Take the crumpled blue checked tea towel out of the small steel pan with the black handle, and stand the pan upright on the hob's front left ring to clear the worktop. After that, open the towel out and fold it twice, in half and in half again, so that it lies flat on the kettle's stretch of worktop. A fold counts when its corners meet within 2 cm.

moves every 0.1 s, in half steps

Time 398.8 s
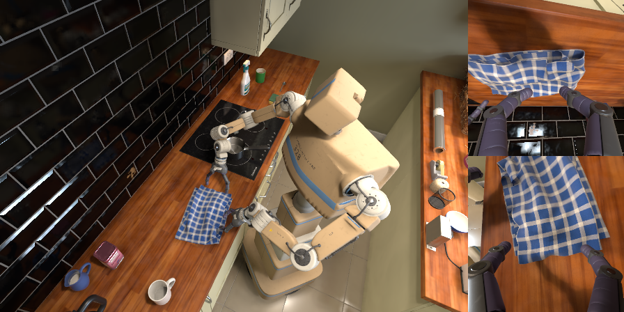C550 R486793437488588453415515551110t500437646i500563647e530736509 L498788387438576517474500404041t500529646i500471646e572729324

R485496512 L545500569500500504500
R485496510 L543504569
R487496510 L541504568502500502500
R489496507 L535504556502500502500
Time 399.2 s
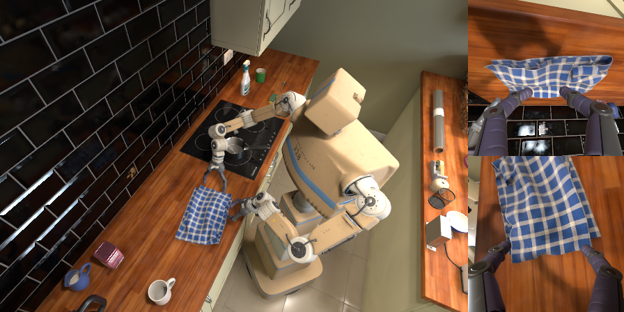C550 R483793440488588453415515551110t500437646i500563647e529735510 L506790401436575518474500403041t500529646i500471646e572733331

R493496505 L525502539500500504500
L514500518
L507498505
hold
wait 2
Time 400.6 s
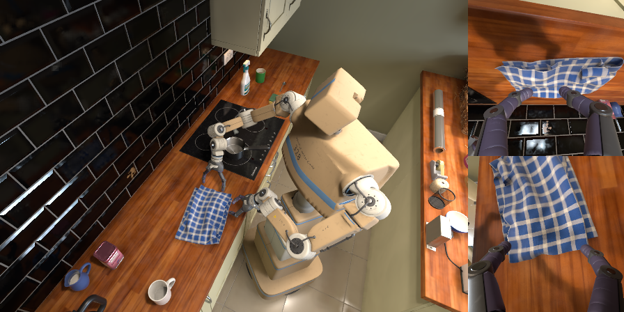C550 R482793440488588453415515551110t500437646i500563647e528734510 L508791405436574518474501403038t500527646i500473646e572734334

L504530516514500500500t500496500
L503540522516500502500t500496500i500504500
L501540522518500502500t500496500i500504500
L500534518516500502500t500498500
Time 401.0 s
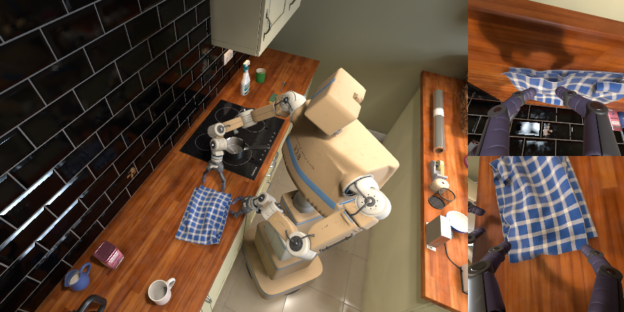C550 R482793440488588453415515551110t500437646i500563647e528734510 L508800410435572527474512404028t500522646i500478646e572735336

L498528512512500502500t500491497i500515495
L493520507t500497499i500505498
L491516505t500490497i500514495
L490514503t500503502i500494503
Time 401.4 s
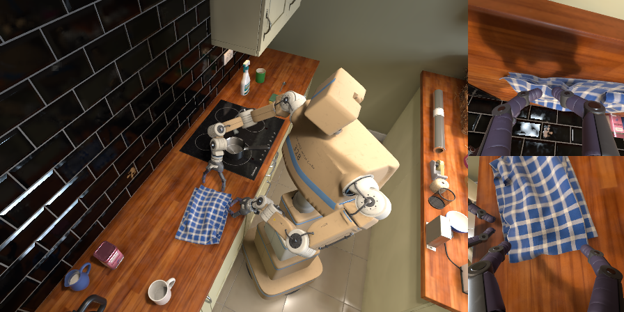C550 R482793440488588453415515551110t500437646i500563647e528734510 L506804412435570529474516405010t500515644i500489643e573737338

L492512503
L496506500
hold
hold
L500500496
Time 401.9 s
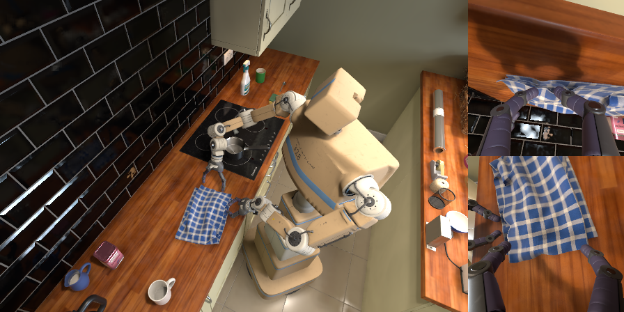C550 R482793440488588453415515551110t500437646i500563647e528734510 L505806412435570529474516405023t500520646i500481647e573737340

L496502497
L492504497
L492504499
L492502501
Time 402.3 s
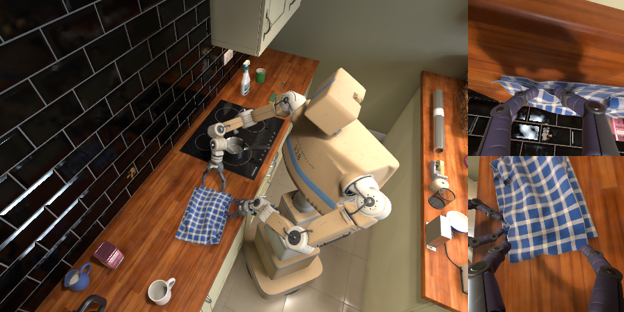C550 R482793440488588453415515551110t500437646i500563647e528734510 L503807412435570529474516405023t500520646i500481647e573737342

L494498503
L493498505
L493498505
L493496507
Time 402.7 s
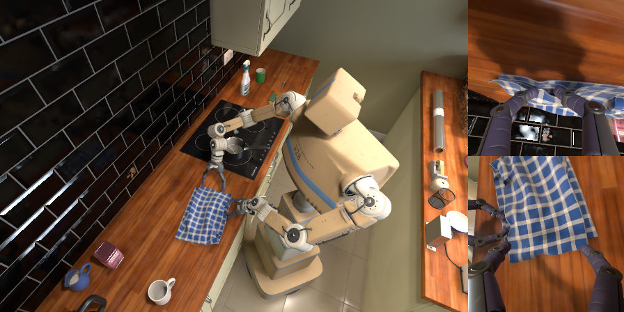C550 R482793440488588453415515551110t500437646i500563647e528734510 L501808413435570529474516405023t500520646i500481647e572737344

L495494507
L495494507
L495494507
hold
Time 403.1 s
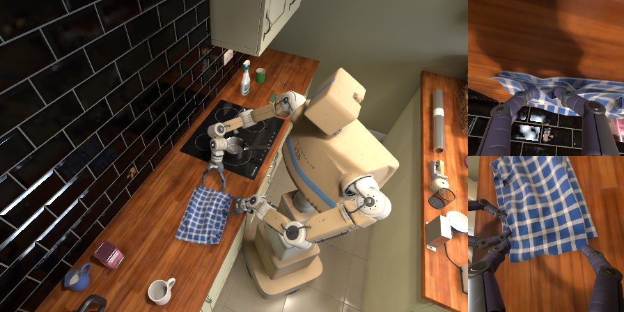C550 R482793440488588453415515551110t500437646i500563647e528734510 L499807415435570529474516405023t500520646i500481647e571737346

hold
L502498498
hold
hold
L502492500
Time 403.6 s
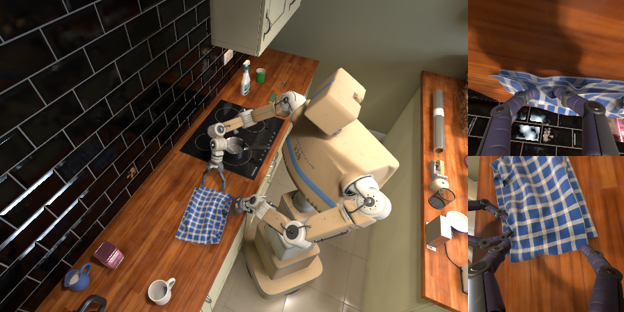C550 R482793440488588453415515551110t500437646i500563647e528734510 L498807415435570529474516405023t500520646i500481647e571737347

L500488498e490490499
L498486498
L498486498
L498486500
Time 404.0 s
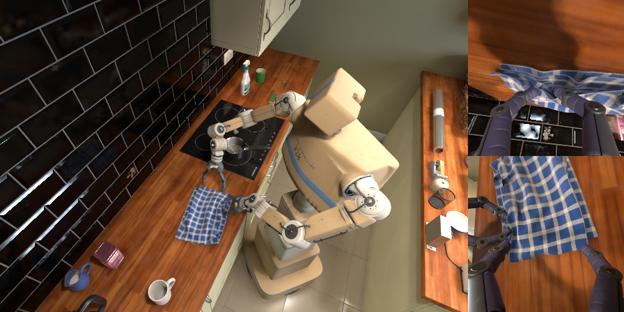C550 R482793440488588453415515551110t500437646i500563647e528735510 L497805415435570529474516405023t500520646i500481647e570735346

L498488500
L498488502
L498488500
L500490500
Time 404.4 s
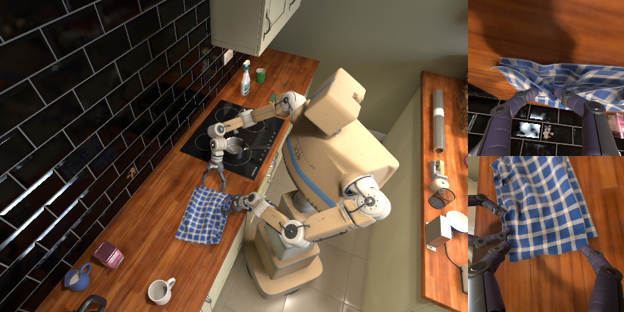C550 R482793440488588453415515551110t500437646i500563647e528735510 L496803415435570529474516405023t500520646i500481647e569734346

hold
L502496500
hold
Lt500495500i500505500
L502498498
L500498496t500495500i500505500
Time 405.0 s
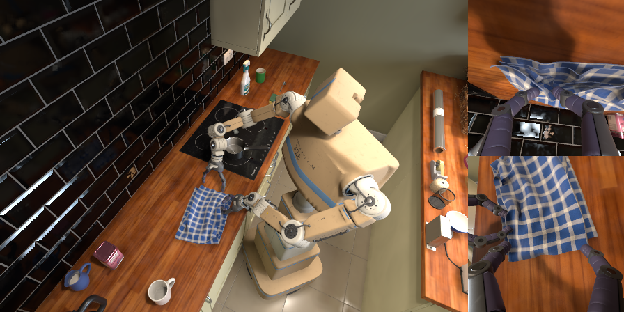C550 R482793440488588453415515551110t500437646i500563647e528735510 L496803416435570529474516405017t500517646i500483647e569734346

L499496494t500495500i500505500
L499496494t500495500i500505500
Lt500495500i500505500
Lt500495500i500505500
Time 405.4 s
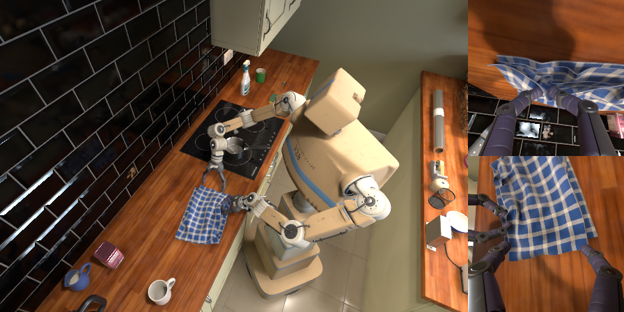C550 R482793440488588453415515551110t500437646i500563647e528735510 L496803415435570529474516405006t500511646i500489647e569734346

Lt500495500i500505500
Lt500495500i500505500
Lt500495500i500506500
Lt500494499i500507499
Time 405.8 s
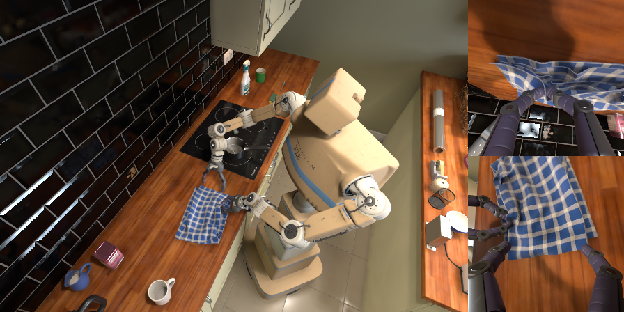C550 R482793440488588453415515551110t500437646i500563647e528735510 L496803415435570529474516405000t500508648i500491649e569734346

Lt500495499i500508499
Lt500493497i500509496
Lt500490495i500515493
Lt500487494i500517491
Li500517492
hold
L502498498
L501498494
L501498490
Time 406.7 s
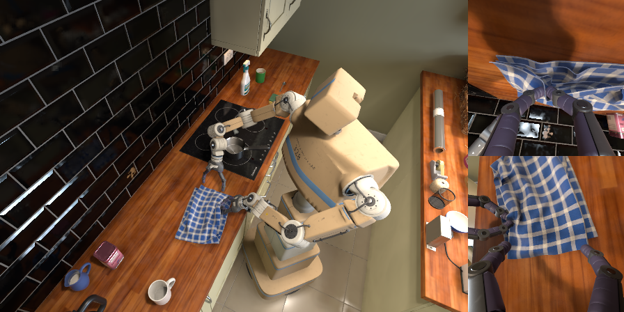C550 R482793440488588453415515551110t500437646i500563647e528735510 L495803415435570529474516405000t500507647i500492648e569734346

L499498488
L499500488
L499500488
L501498488
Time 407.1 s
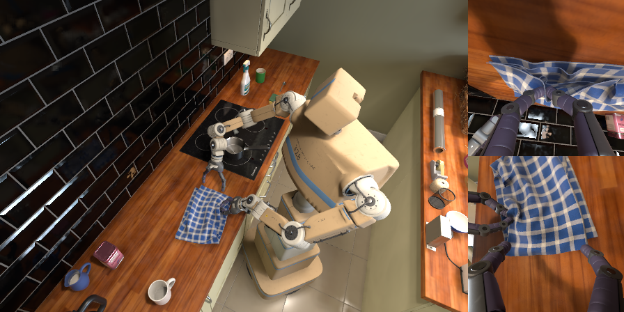C550 R482793440488588453415515551110t500437646i500563647e528735510 L495804412435570529474516405000t500507647i500492648e569734345

L501498488
L501498490
hold
L501498496
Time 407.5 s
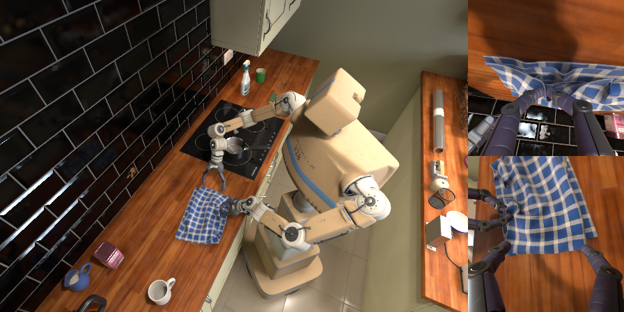C550 R482793440488588453415515551110t500437646i500563647e528735510 L494804411435570529474516405000t500507647i500492648e569734344

hold
hold
hold
L504498503
L505498507
